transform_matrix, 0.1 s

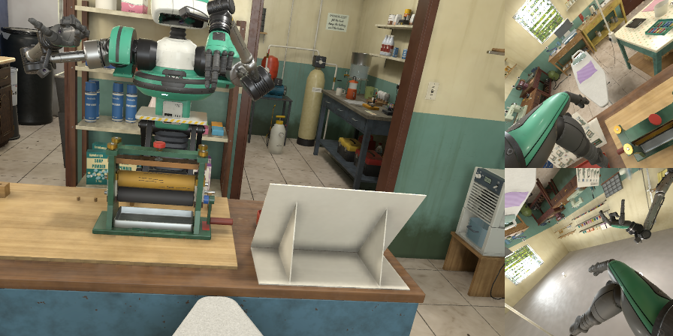R 567 -282 568, 91 -9 41, 13 99 -6, 96, tips 15 -12 123, 23 106 124, 6 106 125, -10 40 66, -21 39 60. L 583 124 473, 0 0 -100, -100 0 0, 96, tips 15 12 123, 23 -106 124, 6 -106 125, -10 -40 66, -22 -39 59. Base. Camera 1789 88 630, -94 14 -31, 11 99 12
right matrix: 0.405 0.127 0.905 0.567 -0.106 0.990 -0.092 -0.282 -0.908 -0.059 0.415 0.568; gripper: 0.096; thumb: 0.015 -0.012 0.123; index: 0.023 0.106 0.124; middle: 0.006 0.106 0.125; ring: -0.010 0.040 0.066; little: -0.021 0.039 0.060
left matrix: 0.000 -1.000 0.000 0.583 -1.000 0.000 0.001 0.124 -0.001 0.000 -1.000 0.473; gripper: 0.096; thumb: 0.015 0.012 0.123; index: 0.023 -0.106 0.124; middle: 0.006 -0.106 0.125; ring: -0.010 -0.040 0.066; little: -0.022 -0.039 0.059
base: 0.000 0.000 0.000

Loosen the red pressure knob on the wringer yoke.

right matrix: -0.055 0.127 0.990 0.596 0.500 0.862 -0.083 -0.239 -0.864 0.491 -0.110 0.497; middle: 0.005 0.106 0.125; ring: -0.010 0.041 0.066
left matrix: 0.000 -1.000 -0.001 0.583 -1.000 0.000 0.000 0.125 0.000 0.001 -1.000 0.473; middle: 0.005 -0.106 0.125; ring: -0.010 -0.040 0.067; little: -0.021 -0.039 0.059
